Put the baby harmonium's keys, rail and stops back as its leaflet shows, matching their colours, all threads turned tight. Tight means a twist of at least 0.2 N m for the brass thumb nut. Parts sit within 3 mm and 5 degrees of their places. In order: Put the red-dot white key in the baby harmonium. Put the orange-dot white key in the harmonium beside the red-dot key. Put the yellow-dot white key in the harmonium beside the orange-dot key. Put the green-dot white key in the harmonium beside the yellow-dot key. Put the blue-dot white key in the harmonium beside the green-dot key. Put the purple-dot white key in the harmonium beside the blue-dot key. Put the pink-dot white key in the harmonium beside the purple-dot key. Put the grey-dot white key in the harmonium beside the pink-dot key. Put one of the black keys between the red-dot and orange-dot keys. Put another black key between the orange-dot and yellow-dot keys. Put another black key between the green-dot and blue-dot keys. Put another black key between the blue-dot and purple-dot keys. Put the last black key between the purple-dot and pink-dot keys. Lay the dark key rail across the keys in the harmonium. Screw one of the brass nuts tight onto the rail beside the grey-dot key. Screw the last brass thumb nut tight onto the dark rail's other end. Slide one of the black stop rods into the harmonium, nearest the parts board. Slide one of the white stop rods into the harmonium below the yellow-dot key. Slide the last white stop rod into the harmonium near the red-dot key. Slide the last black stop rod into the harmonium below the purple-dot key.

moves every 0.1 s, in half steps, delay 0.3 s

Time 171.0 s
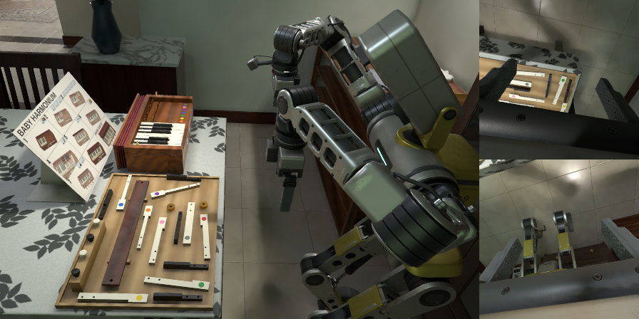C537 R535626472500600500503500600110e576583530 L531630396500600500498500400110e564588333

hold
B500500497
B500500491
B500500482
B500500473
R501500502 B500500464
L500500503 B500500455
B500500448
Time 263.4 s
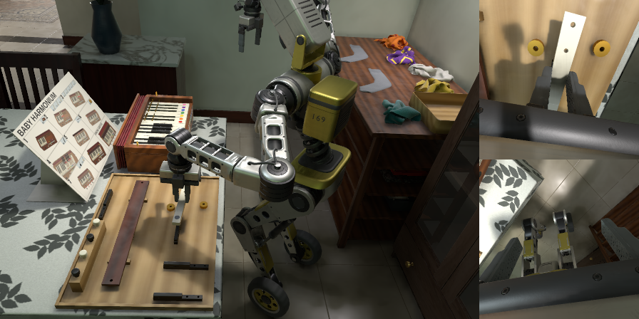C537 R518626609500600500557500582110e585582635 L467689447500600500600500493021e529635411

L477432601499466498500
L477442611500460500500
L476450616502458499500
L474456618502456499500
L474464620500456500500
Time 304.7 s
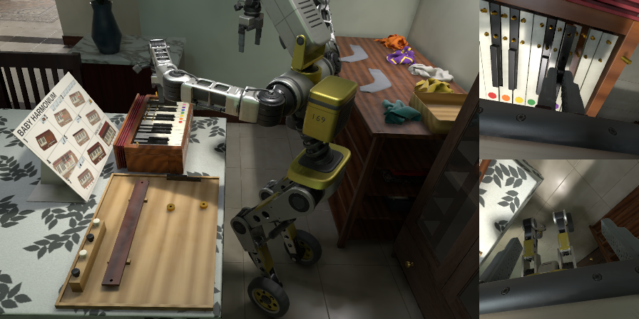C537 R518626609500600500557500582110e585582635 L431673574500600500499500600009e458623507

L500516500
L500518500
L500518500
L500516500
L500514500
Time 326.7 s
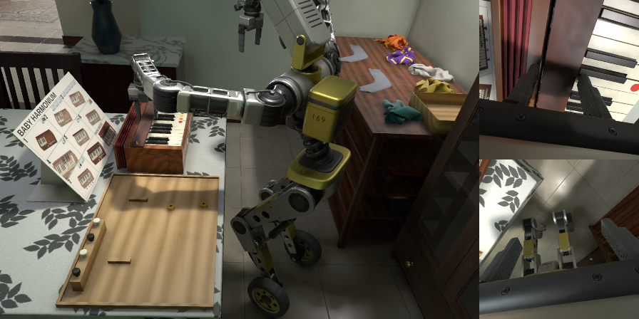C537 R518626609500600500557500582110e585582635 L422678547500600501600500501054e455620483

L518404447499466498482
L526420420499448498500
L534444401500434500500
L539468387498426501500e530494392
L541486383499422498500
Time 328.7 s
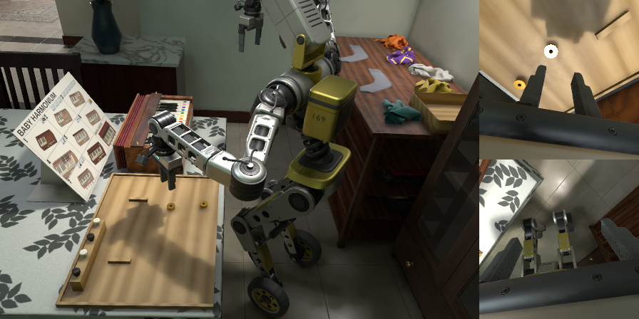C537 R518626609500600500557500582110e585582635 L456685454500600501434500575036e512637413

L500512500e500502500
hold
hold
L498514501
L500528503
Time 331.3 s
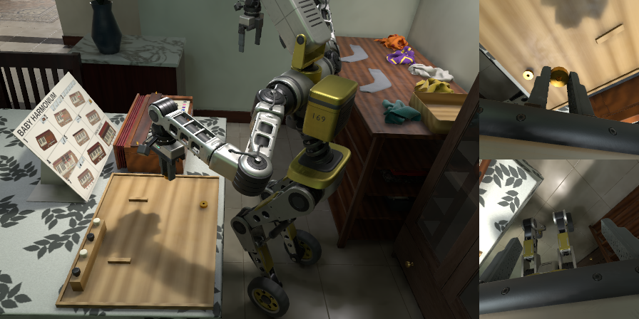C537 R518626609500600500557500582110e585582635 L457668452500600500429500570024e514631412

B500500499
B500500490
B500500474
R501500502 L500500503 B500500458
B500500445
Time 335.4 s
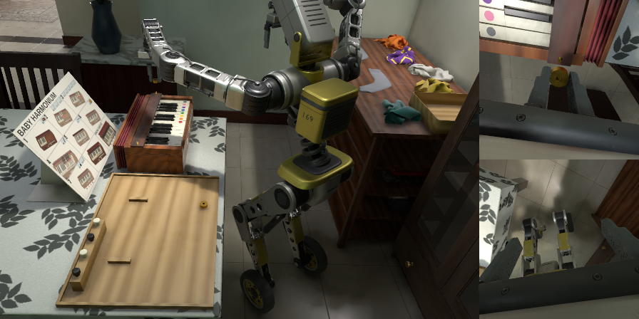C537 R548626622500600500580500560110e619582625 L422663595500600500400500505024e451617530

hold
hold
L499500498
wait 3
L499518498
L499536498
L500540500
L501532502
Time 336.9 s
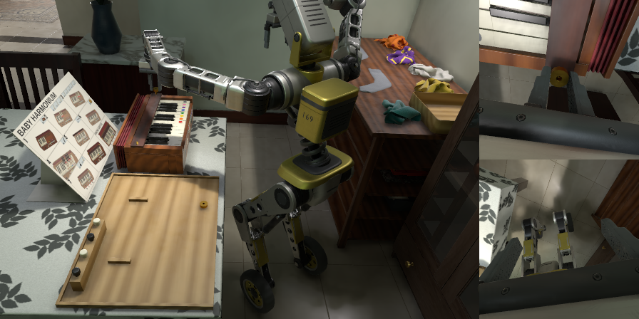C537 R548626622500600500580500560110e619582625 L421672594500600500400500505024e450621528

L500508500
hold
hold
L500502500500546500500
L500502500500594500500
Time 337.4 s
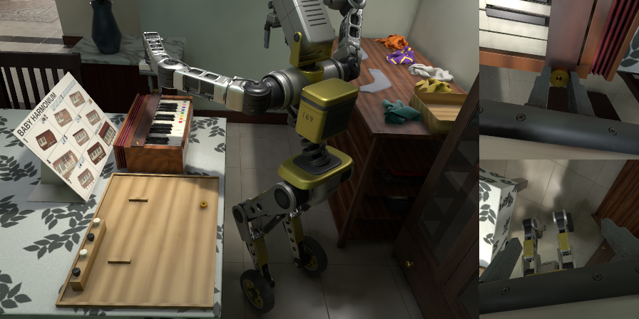C537 R548626622500600500580500560110e619582625 L421674594500600500400500505024e450622528

L500502500500610500500
L500502500500610500500
L500502500500610500500
L500502500500610500500
L500502500500610500500
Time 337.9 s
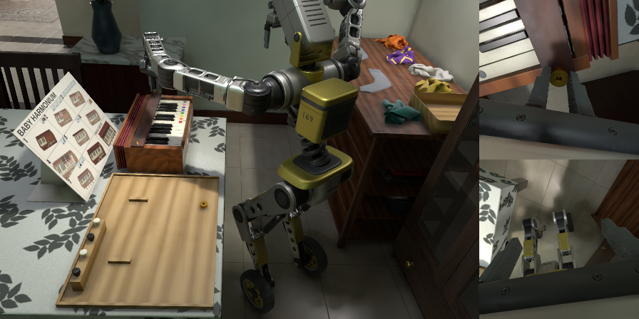C537 R548626622500600500580500560110e619582625 L421674594500600500425500566024e450623528

L502502499498610501500
L502502499498612501500
L502502499499612498500
L502502499499610498500
L502502499500610500500
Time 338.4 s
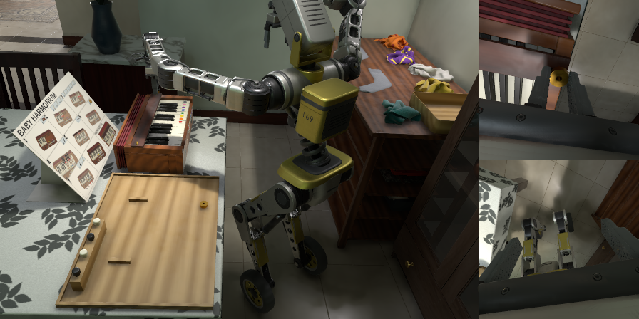C537 R548626622500600500580500560110e619582625 L421674595499600500510500600024e450623528

L500502497500610500500
L500502497497610500500
L500502497497610500500
L500502497500612500500
L500502497500612500500
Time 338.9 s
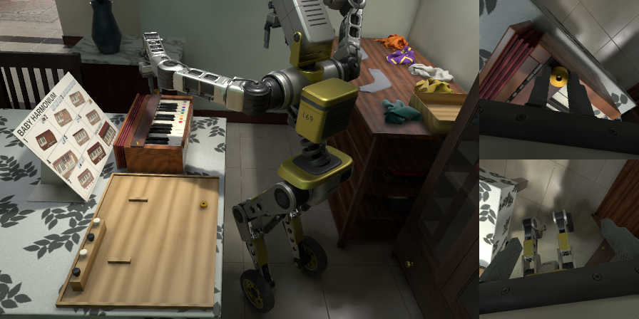C537 R548626622500600500580500560110e619582625 L421674595500600501592500540024e450623528

L500502497498610501500
L500502497498610501500
L500502497498610501500
L499502498498610501500
L499502498498610501500
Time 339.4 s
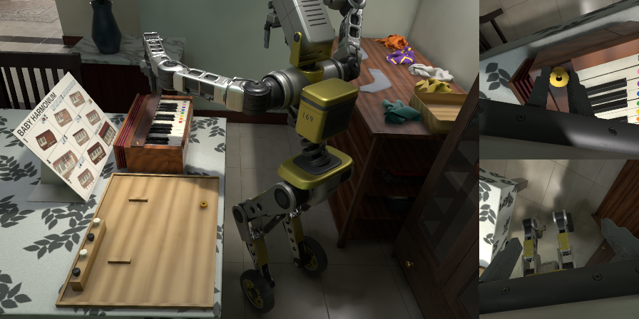C537 R548626622500600500580500560110e619582625 L422674595500600501580500440024e450624528

L499502498498610501500
L499502498500610500500
L499502498500612500500
L499502498498604501500
L499502498498564501500
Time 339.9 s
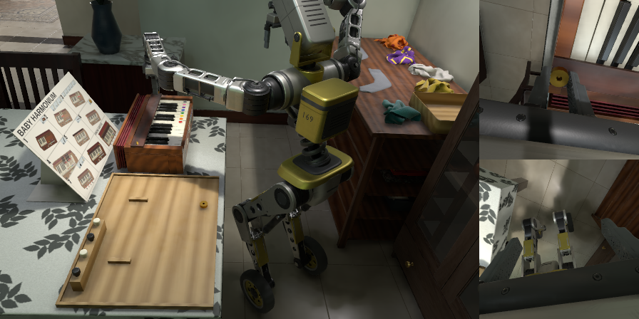C537 R548626622500600500580500560110e619582625 L422674595500600500487500401024e450624528

hold
hold
hold
L499502498498500501510
L499502498498500501509
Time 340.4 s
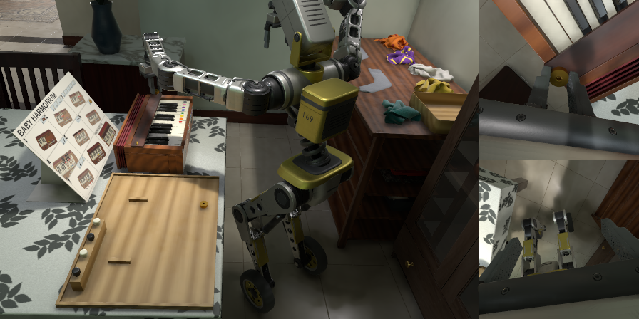C537 R548626622500600500580500560110e619582625 L422674595500600500426500433024e450624528

L500500500500500500500
hold
L501500502500474500500
L500500503500430500500e503490500
L500500500500400500500
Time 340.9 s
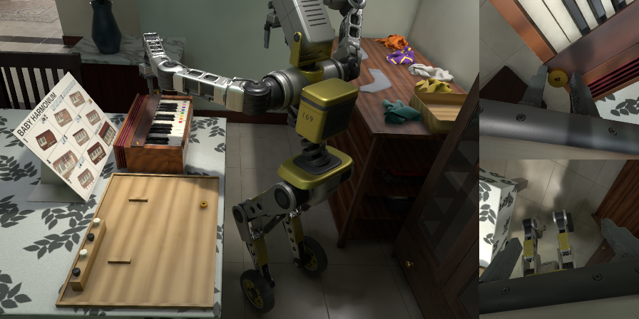C537 R548626622500600500580500560110e619582625 L421674594500600500426500433033e450624528

L500498500500390500500
L500500500500390500500
L501500502500390500500
L501500502500390500500
L500500500501390502500
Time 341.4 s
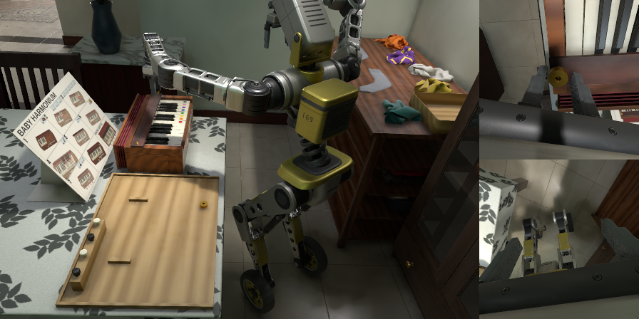C537 R548626622500600500580500560110e619582625 L421674594500600500483500401033e450623528

L500500500501390502500
L500500500502390499500
L500500500502390499500
L499500498500388500500
L500500500500388500500
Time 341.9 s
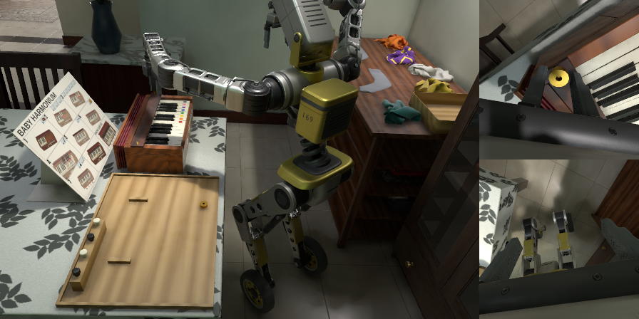C537 R548626622500600500580500560110e619582625 L421674594500600500577500437033e450623528

L500500500500390500500
L500500500500390500500
L500500500500390500500
L500500500500390500500
L500500500500390500500
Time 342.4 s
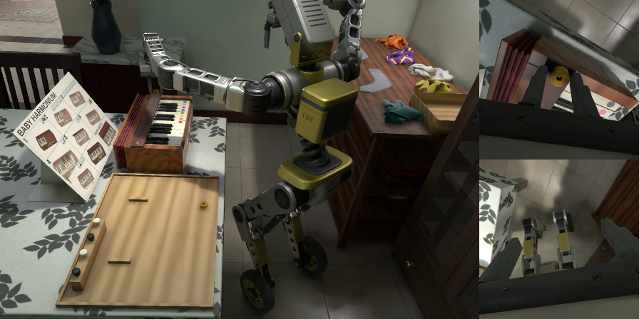C537 R548626622500600500580500560110e619582625 L421674594500600500593500537033e450623528

L500500500500390500500
L500500500500390500500
L500500500500390500500
L500500500500390500500
L500500500500390500500e500494503
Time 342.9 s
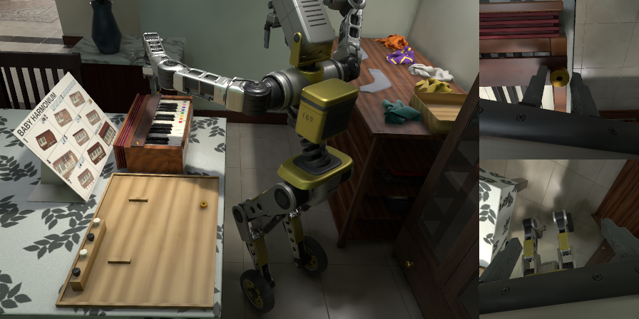C537 R548626622500600500580500560110e619582625 L422674594500600500514500599033e450623528

L500500500500390500500
L500500500500388500500
L500502500500388500500
L500500500500416500500
L500500500500460500500
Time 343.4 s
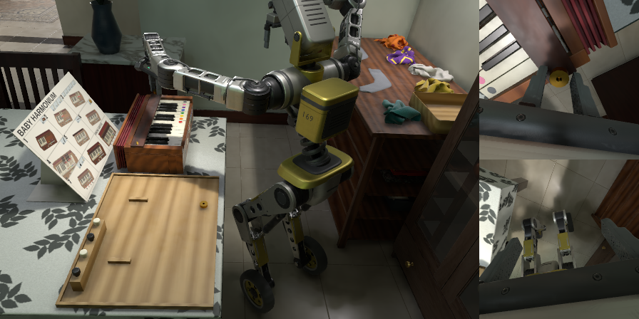C537 R548626622500600500580500560110e619581625 L421674594500600500421500561033e450623528

hold
L500500500
hold
L500500500500500500467
hold
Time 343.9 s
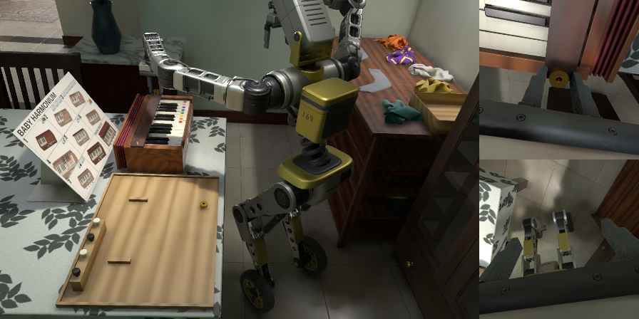C537 R548626622500600500580500560110e619582625 L421674594500600500400500505033e450623528

hold
hold
L500500500500526500500
L500500500500572500500
L500500500500600500500
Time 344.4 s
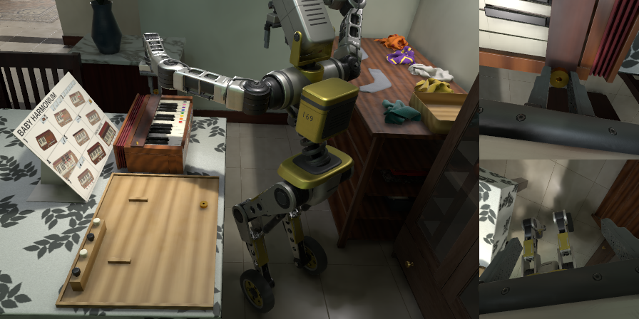C537 R548626622500600500580500560110e619582625 L421674594500600500400500505024e450623528

L500500500500608500500
L500500500500610500500
L500500500500612500500
L502500499500612500500
L502500499500610500500
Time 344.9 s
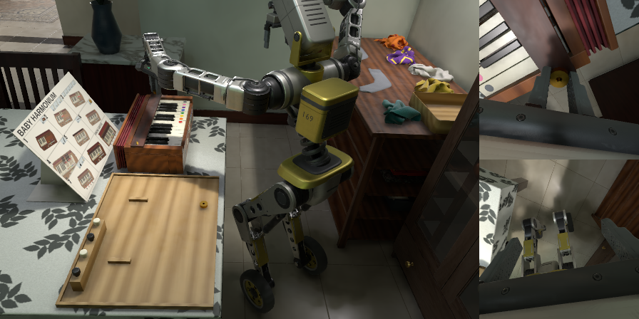C537 R548626622500600500580500560110e619582625 L421674594500600500432500573024e450623528

L502500499497610500500
L502500499498610501500
L502500499500612500500
L502500499499612498500
L500500497497610500500
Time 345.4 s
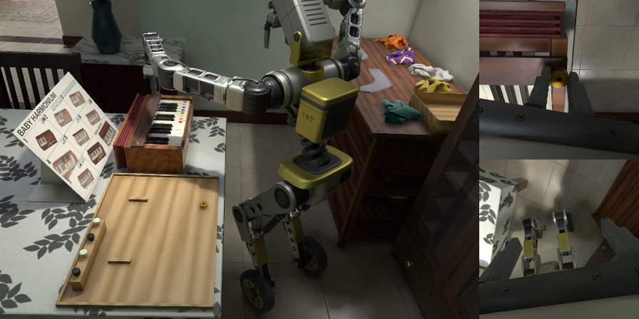C537 R548626622500600500580500560110e619582625 L421674595500600500531500595024e450623528

L500500497500610500500
L500500497500610500500
L500500497498610501500
L500500497498610501500
L500500497498612501500
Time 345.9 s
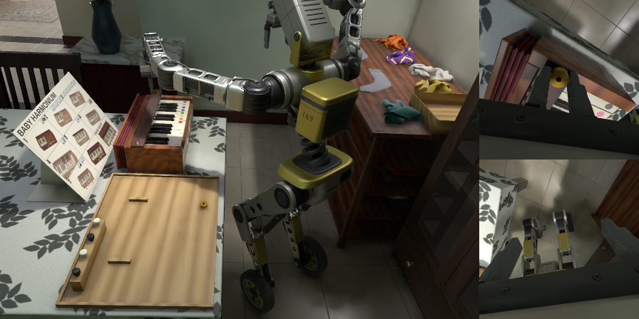C537 R548626622500600500580500560110e619582625 L421674595500600501598500520024e450624528

L500500497498612501500
L499500498498610501500
L499500498498610501500
L499500498498610501500
L499500498498610501500
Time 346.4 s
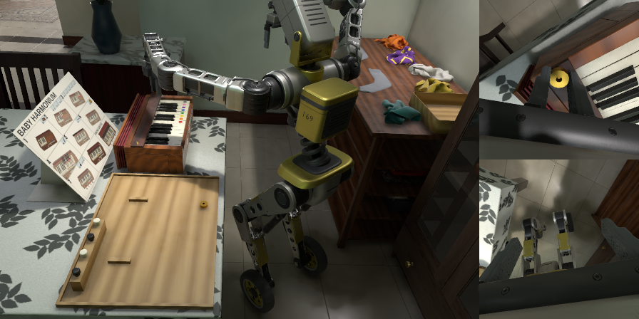C537 R548626622500600500580500560110e619582625 L422674595500600500565500424024e450624528

L499500498500610500500
L499500498500610500500
L499500498500610500500
L499500498500586500500
L499500498500542500500
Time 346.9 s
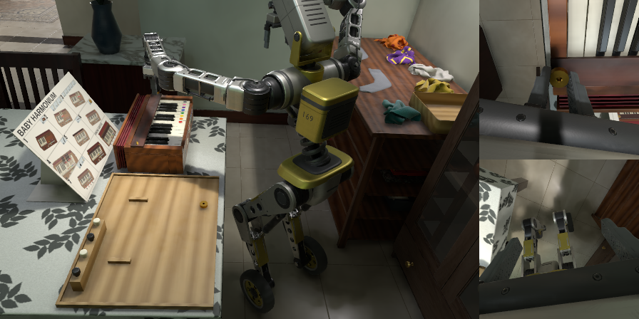C537 R548626622500600500580500560110e619582625 L422675595500600500466500406024e450624528

hold
hold
L500500500500498500510
L500500500500498500509
L500498500500492500500
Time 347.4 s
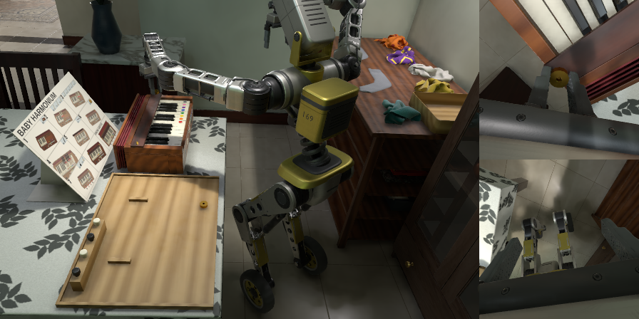C537 R548626622500600500580500560110e619582625 L422675594500600500425500434024e450624528

L500498500500454500500
L500500500501412502500
L500502500500392500500e500494500
L501500502500390500500
L501498502500390500500
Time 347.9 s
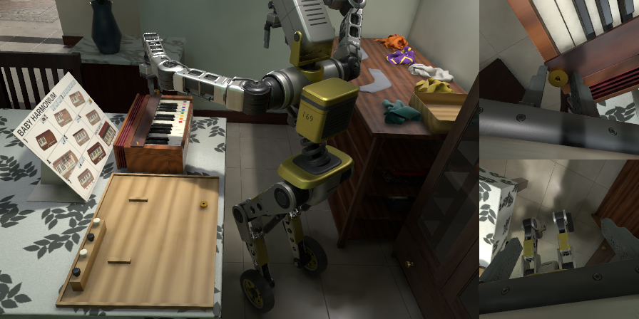C537 R548626622500600500580500560110e619582625 L421674594500600500452500412033e450624528

L500500500500390500500
L500500500500390500500
L500500500500390500500
L500500500500390500500
L500500500501390502500
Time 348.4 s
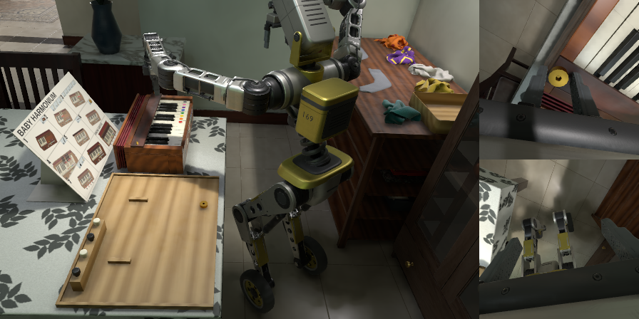C537 R548626622500600500580500560110e619582625 L421674594500600500544500410033e450623528

L500500500501390502500
L500500500500388500500
L500500500500388500500
L500500500500390500500
L500500500500390500500
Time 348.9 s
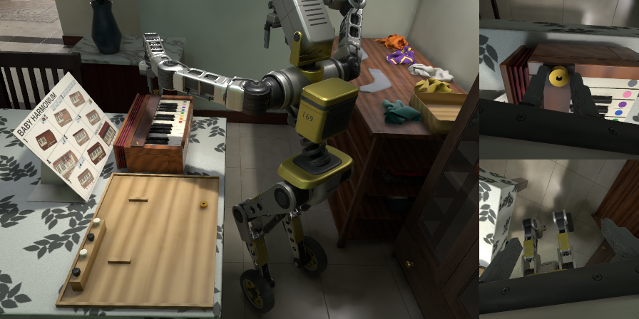C537 R548626622500600500580500560110e619582625 L421674594500600500600500494033e450623528

L500500500500390500500
L500500500500390500500e502492499
L500500500500390500500
L500498500501390502500
L500500500501390502500
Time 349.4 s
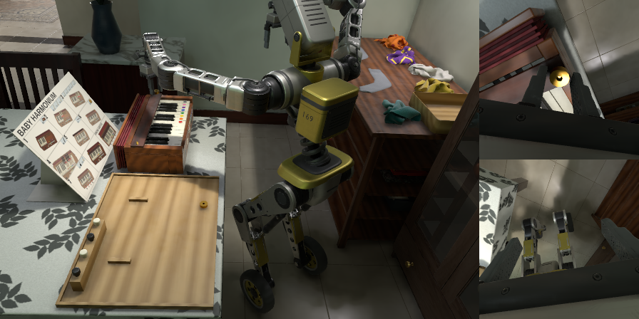C537 R548626622500600500580500560110e619582625 L422674594500600500554500584033e450624529

L500500500500390500500
L500500500500390500500
L500500500500390500500
L500500500500388500500
L500500500500388500500
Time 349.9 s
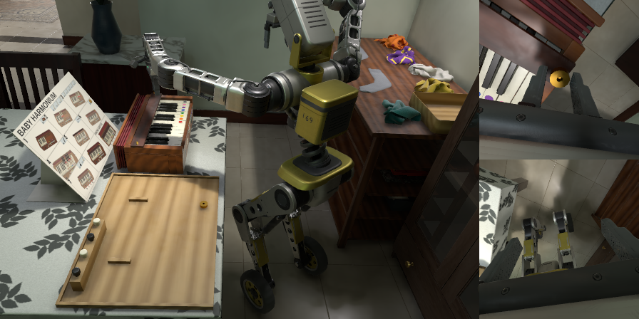C537 R548626622500600500580500560110e619583625 L422674594500600500454500589033e450623528

L500500500500398500500
L500500500500438500500
L500500500500478500500
hold
hold
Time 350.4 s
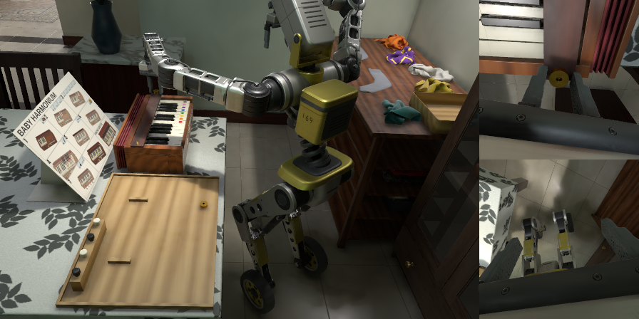C537 R548626622500600500580500560110e619583625 L421674594500600500401500510033e450623528

L500500500500502500467
hold
hold
hold
hold
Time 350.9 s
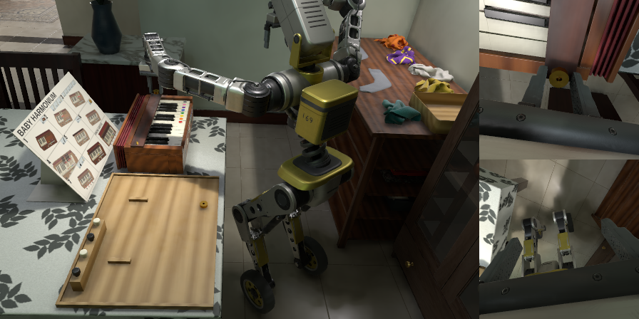C537 R548626622500600500580500560110e619583625 L421674594500600500400500506033e450623528

hold
L500500500500506500500
L500500500500546500500
L500500500500588500500
L500500500500606500500
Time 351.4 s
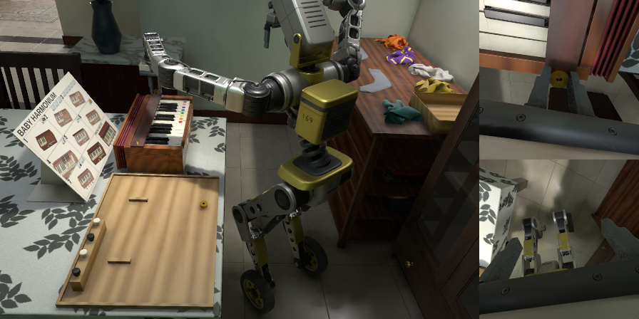C537 R548626622500600500580500560110e619583625 L421674594500600500400500508024e450623528

L500500500500610500500
L500500500500612500500
L502500499500612500500
L502500499499610498500
L502500499499610498500
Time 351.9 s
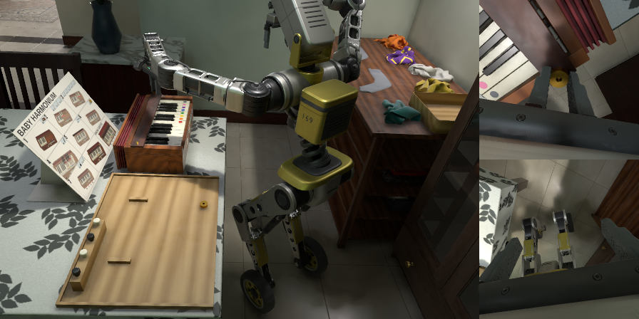C537 R548626622500600500580500560110e619583625 L421674594500600500441500581024e450623528

L502500499500610500500
L502500499500610500500
L502500499498610501500
L502500499498610501500
L500500497497612500500
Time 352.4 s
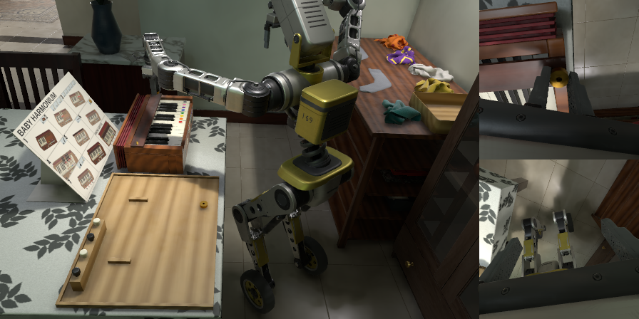C537 R548626622500600500580500560110e619583625 L421674595500600500541500591024e450624528

L500500497497612500500
L500500497498610501500
L500500497500610500500
L500500497498610501500
L499500496498610501500
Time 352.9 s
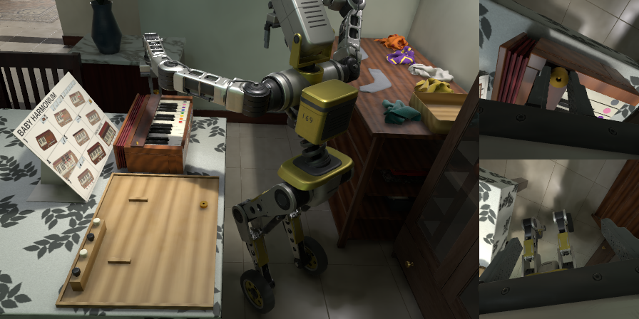C537 R548626622500600500580500560110e619583625 L421675595500600500600500509024e450624529

L499500496498610501500
L498500497498610501500
L499500498498610501500
L499500498498610501500
L499500498500610500500
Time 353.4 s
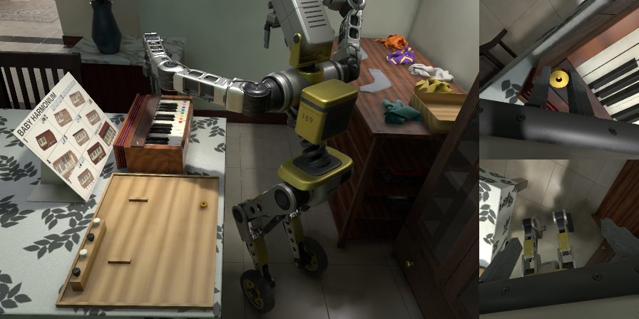C537 R548626622500600500580500560110e619583625 L422675595500600500548500412024e450624528

L499500498500610500500
L499500498498610501500
L499500498498604501500
L497500500500564500500
L497500500500522500500
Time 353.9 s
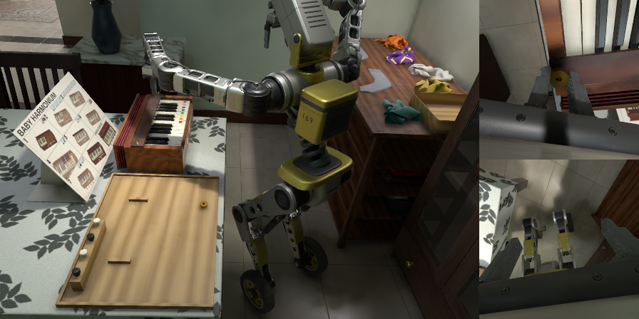C537 R548626622500600500580500560110e619583625 L422675594500600500456500410024e450625528

hold
hold
L500500500500498500510
L500500500500498500509
hold
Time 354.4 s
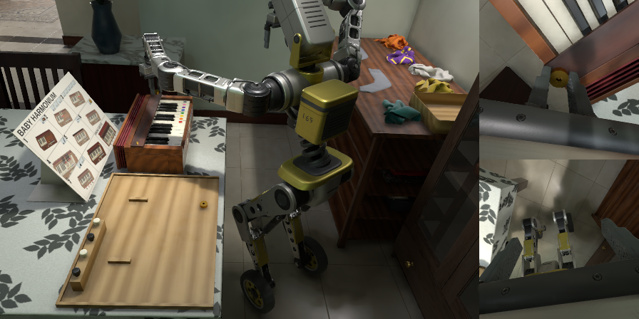C537 R548626622500600500580500560110e619583625 L422675594500600500425500434024e450625528

L500500500
L500500500500492500500
L500500500500454500500
L500500500500412500500e500494503
L500500500500392500500
L500500500500390500500
